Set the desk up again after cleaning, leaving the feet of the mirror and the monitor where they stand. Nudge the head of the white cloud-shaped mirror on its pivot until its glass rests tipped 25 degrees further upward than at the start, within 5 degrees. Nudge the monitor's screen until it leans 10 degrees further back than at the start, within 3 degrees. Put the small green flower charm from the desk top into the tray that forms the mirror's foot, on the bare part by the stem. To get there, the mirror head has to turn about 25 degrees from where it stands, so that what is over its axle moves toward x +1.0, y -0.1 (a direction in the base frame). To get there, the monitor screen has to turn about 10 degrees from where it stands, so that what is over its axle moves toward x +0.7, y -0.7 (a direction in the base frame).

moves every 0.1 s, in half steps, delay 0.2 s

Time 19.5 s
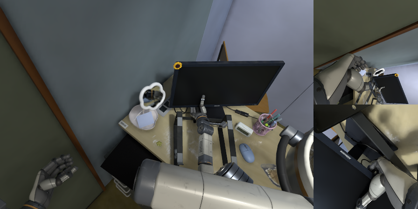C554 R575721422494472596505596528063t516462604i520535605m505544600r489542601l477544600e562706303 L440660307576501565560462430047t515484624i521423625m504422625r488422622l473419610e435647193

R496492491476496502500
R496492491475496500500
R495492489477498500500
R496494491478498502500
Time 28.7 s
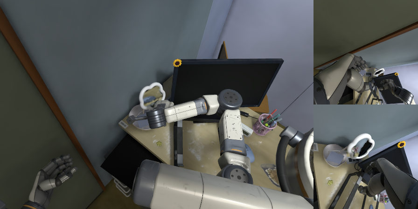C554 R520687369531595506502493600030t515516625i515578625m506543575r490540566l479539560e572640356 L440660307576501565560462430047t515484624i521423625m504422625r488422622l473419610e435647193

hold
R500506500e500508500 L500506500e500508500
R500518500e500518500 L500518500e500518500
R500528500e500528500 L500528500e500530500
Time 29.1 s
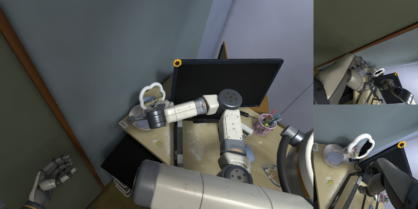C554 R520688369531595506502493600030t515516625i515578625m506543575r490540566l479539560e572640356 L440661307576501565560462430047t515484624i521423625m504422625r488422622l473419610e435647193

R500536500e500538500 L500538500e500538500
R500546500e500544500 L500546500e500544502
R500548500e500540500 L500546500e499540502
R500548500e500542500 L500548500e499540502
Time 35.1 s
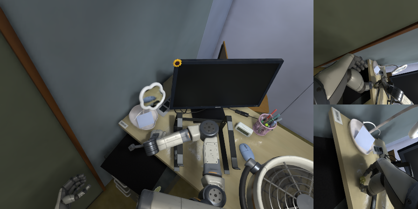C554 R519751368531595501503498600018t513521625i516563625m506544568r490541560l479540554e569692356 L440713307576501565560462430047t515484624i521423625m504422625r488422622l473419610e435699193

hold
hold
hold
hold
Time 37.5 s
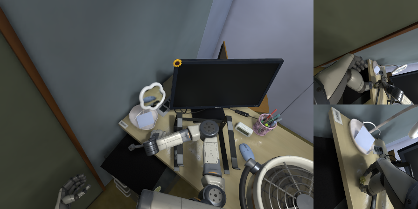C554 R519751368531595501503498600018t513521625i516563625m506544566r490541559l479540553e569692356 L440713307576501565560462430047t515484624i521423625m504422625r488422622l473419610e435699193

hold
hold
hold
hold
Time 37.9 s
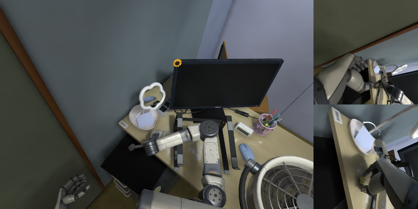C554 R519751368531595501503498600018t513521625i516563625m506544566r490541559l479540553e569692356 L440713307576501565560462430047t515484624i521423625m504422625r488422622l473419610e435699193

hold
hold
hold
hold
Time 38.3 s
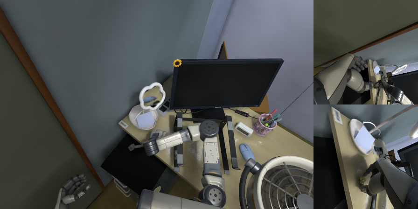C554 R519751368531595501503498600018t513521625i516563625m506544566r490541559l479540553e569692356 L440713307576501565560462430047t515484624i521423625m504422625r488422622l473419610e435699193

hold
hold
hold
hold
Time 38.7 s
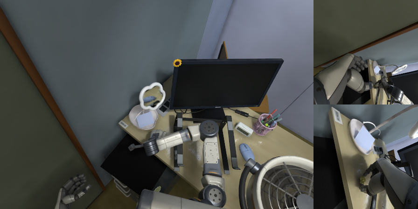C554 R519751368531595501503498600018t513521625i516563625m506544566r490541559l479540553e569692356 L440713307576501565560462430047t515484624i521423625m504422625r488422622l473419610e435699193

hold
hold
hold
hold
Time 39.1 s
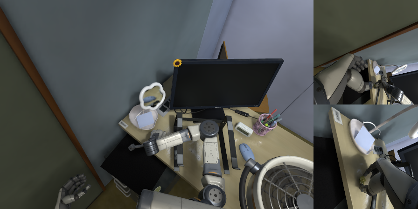C554 R519751368531595501503498600018t513521625i516563625m506544566r490541559l479540553e569692356 L440713307576501565560462430047t515484624i521423625m504422625r488422622l473419610e435699193

R502492500
R498478500502498500500
R488470503506496499500i500494499
R474468503512494497500t502509499m500500501l500500501e469472502
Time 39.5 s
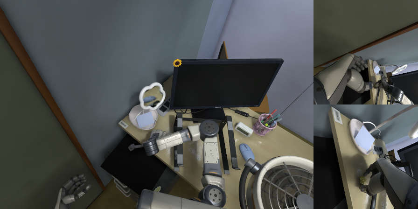C554 R519750368531595502503498600017t514522625i516563625m506544566r490541559l479540553e569692356 L440713307576501565560462430047t515484624i521423625m504422625r488422622l473419610e435699193

R452464506519490493500r500500501e440452501
R432460509525484492500t501507499e420444495
R424460509526482489500m500500501e410438486
R424462511529482491500e412446477
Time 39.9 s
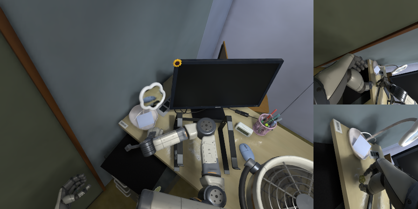C554 R511743370534593514496487599017t515523625i515565626m506544567r490541560l478540554e558683356 L440712307576501565560462430047t515484624i521423625m504422625r488422622l473419610e435699193

R427466512531482492500t499507498e422468477
R429472514532482494500e432486478
R437480518532484496500
R441486521535484499500
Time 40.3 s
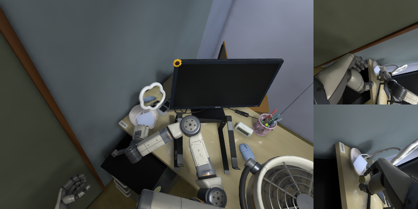C554 R495734373536585538481466592017t515523625i515565626m506544568r490541560l478540554e540675351 L440713307576501565560462430047t515484624i521423625m504422625r488422622l473419610e435699193

R450494521535484501500
R454500522536486503500
R457504525534486506500
R459506527534486506500
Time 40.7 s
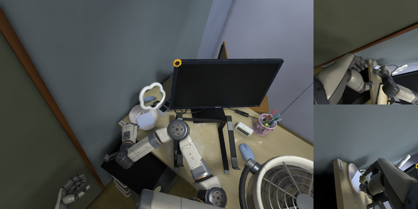C554 R481731379530569565470442576017t514523624i515565626m506544568r490541560l478540554e530678347 L440713307576501565560462430047t515484624i521423625m504422625r488422622l473419610e435699193

R461506526534488506500e473536490
R466504529535488508500e483546496
R478502535529488507500e501544506
R491502539522490507500e516540513
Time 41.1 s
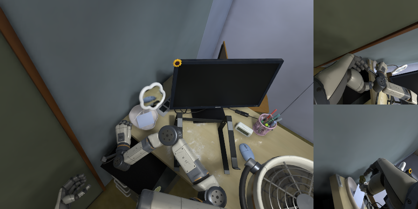C554 R473732385521554582468425558017t514523624i515565626m506544568r490541560l478540554e524686345 L440713307576501565560462430047t515484624i521423625m504422625r488422622l473419610e435699193

R501500537516492506500t500507499i502491498e522530515
R506498532510494506500e522518515
R504498517t499508499e517510508
Rt500507499i501492498
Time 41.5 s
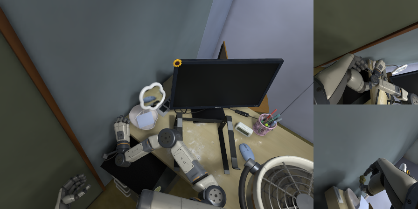C554 R471731394513541590469415543017t513522624i516564626m506544568r490541560l478540554e528692347 L440713307576501565560462430047t515484624i521423625m504422625r488422622l473419610e435699193

R500500500
hold
R503500503
R507508513492502494500e514504507
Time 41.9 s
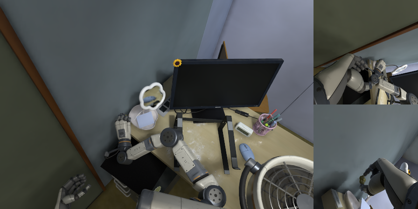C554 R471731394512541591469415542017t512522624i516564626m506544568r490541560l478540554e528693348 L440713307576501565560462430047t515484624i521423625m504422625r488422622l473419610e435699193

R511516526486504487500e519508510
R515524533481506482500e515508509
R516526537481508480500
R516524537481510482500
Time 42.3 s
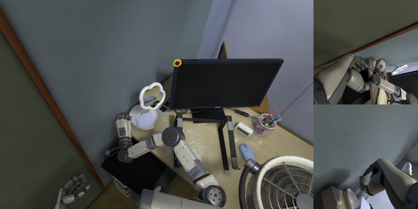C554 R473734398517545587464420548017t512522624i516564626m506544568r490541560l478540554e531694349 L440713307576501565560462430047t515484624i521423625m504422625r488422622l473419610e435699193

R518524537481510482500t502508499
R517524535483512484500
R516524531486514487500
R515524527489514490500
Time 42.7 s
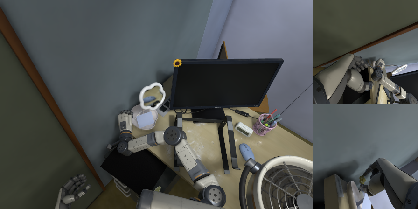C554 R477740406531554578458434562017t512522625i516564626m506544568r490541560l478540554e532695350 L440713307576501565560462430047t515484624i521423625m504422625r488422622l473419610e435699193

R517520527492514494500
R517518525493516498500
R518516520496518499500
R517514516498518500500
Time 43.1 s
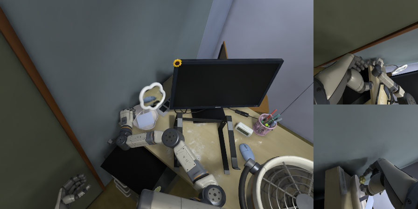C554 R482745412543557570461441571017t513522625i516564626m506544568r490541560l478540554e529699348 L440713307576501565560462430047t515484624i521423625m504422625r488422622l473419610e435699193

R516510514500518500500
R513506511500516498500
R511504510500514498500
R510502508501514496500
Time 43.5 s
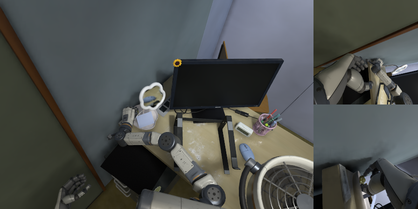C554 R485747416552558563471443577017t513522625i516564626m506544568r490541560l478540554e525703345 L440713307576501565560462430047t515484624i521423625m504422625r488422622l473419610e435699193

R512502505501514496500
hold
hold
R500500500500500500500
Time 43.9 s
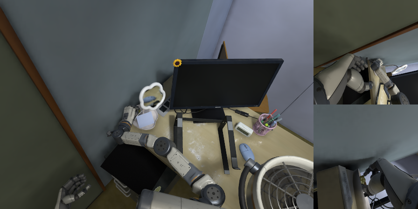C554 R488748417560557557478443580017t513522625i516564626m506544568r490541560l478540554e521706341 L440713307576501565560462430047t515484624i521423625m504422625r488422622l473419610e435699193

hold
Rt502506499i500494498
Rt501502500i500498500
Rt500499500i500501500
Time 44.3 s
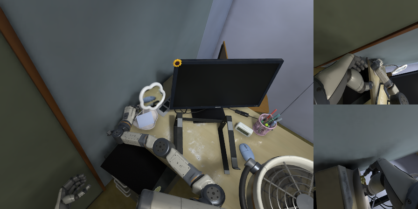C554 R488748417560557557478443580017t513522625i516564626m506544568r490541560l478540554e521706341 L440713307576501565560462430047t515484624i521423625m504422625r488422622l473419610e435699193

Rt500497500i500503500
Rt500494500i500504500
Rt501494500i500509499m500500502r500500502l500500502
Rt502494500i499506499m500499503l501499503
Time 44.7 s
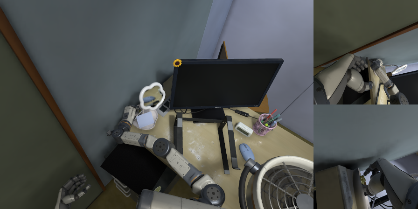C554 R488748417560557557478443580019t513521625i516567626m506544568r490541560l478540554e521706341 L440713307576501565560462430047t515484624i521423625m504422625r488422622l473419610e435699193

Rt503495500m500500505r500500502l501498503
Rt504495500i499500500m500500504r500500502l500499503
Rt504495500i500499500r500500502l500500502
Rt504495500r500500502
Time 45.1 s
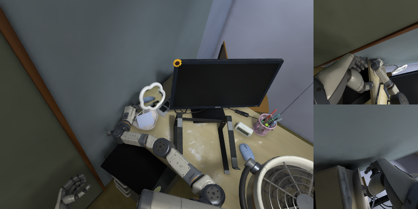C554 R488748417560556557478443579025t513519624i515573625m506543572r490541563l479539557e521706341 L440713307576501565560462430047t515484624i521423625m504422625r488422622l473419610e435699193

Rt504495501m500500501r500500502l500500501
Rt505495501 L500500500
Rr500499501
Rt505495501
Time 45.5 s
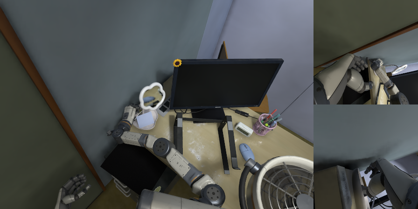C554 R488748417560556557478443579025t513518624i515573625m506543574r490541565l478539559e521706341 L440713307576501565560462430047t515484624i521423625m504422625r488422622l473419610e435699193

R498502499t505495501
R493496496505498505500t506495501
R485492491513496509500
R483486490516496513500
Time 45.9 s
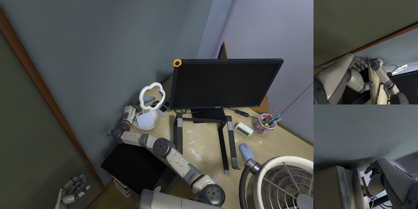C554 R488747417559556558478442579026t515517625i515573625m506543574r490540566l478539559e521706342 L440713307576501565560462430047t515484624i521423625m504422625r488422622l473419610e435699193

R482482488514494513500
R482478486514492515500t499501500
R483476482514492515500t496507499
R481474476514490515500
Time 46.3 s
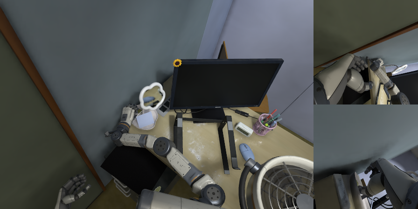C554 R484744415552555565481433572030t519513625i515573625m506543574r490540566l478539559e522704343 L440713307576501565560462430047t515484624i521423625m504422625r488422622l473419610e435699193

R480472470512486515500
R480472462507482513500t499502500
R478474454504478507500
R476474444503474503500
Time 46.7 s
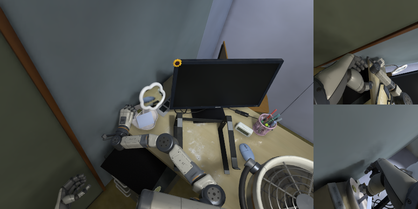C554 R479738409539554575483425564023t515520624i515573625m506543574r490540566l478539559e526699346 L440713307576501565560462430047t515484624i521423625m504422625r488422622l473419610e435699193

R477476436503472497500
R482474428501476498500
R485472423498482499500
R488472427496488501500e498476499
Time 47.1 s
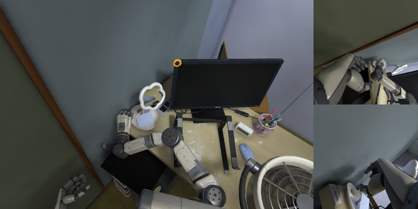C554 R474731394521553582471423557022t515521624i515573625m506543574r490540566l478539559e531694349 L440713307576501565560462430047t515484624i521423625m504422625r488422622l473419610e435699193

R491476432497492503500e493478496
R495480448497494503500
R497488466
R498494484
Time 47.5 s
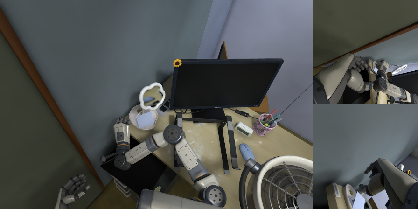C554 R471726380513555582468424556022t515521624i515573625m506543574r490540566l478539559e531689349 L440713307576501565560462430047t515484624i521423625m504422625r488422622l473419610e435699193

R499500494
hold
R500500500
hold
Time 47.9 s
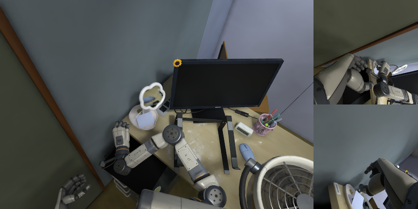C554 R471725378513555582468424556022t515521624i515573625m506543574r490540566l478539559e530689348 L440713307576501565560462430047t515484624i521423625m504422625r488422622l473419610e435699193

hold
hold
hold
hold
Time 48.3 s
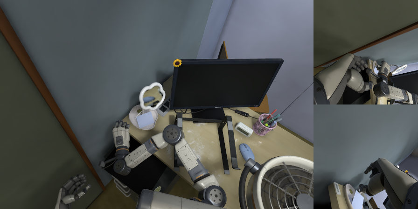C554 R471725378514555582468424556022t515521624i515573625m506543574r490540566l478539559e530689348 L440713307576501565560462430047t515484624i521423625m504422625r488422622l473419610e435699193

hold
hold
hold
hold
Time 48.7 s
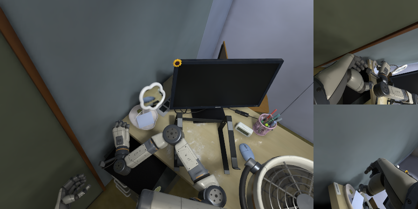C554 R471725378514555582468424556022t515521624i515573625m506543574r490540566l478539559e530689348 L440713307576501565560462430047t515484624i521423625m504422625r488422622l473419610e435699193

hold
hold
hold
hold
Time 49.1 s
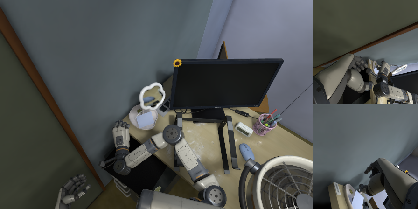C554 R471725378514555582468424556022t515521624i515573625m506543574r490540566l478539559e530689348 L440713307576501565560462430047t515484624i521423625m504422625r488422622l473419610e435699193

hold
hold
hold
hold
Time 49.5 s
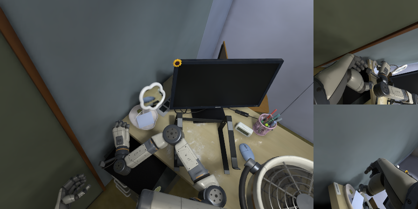C554 R471725378514555582468424556022t515521624i515573625m506543574r490540566l478539559e530689348 L440713307576501565560462430047t515484624i521423625m504422625r488422622l473419610e435699193

done
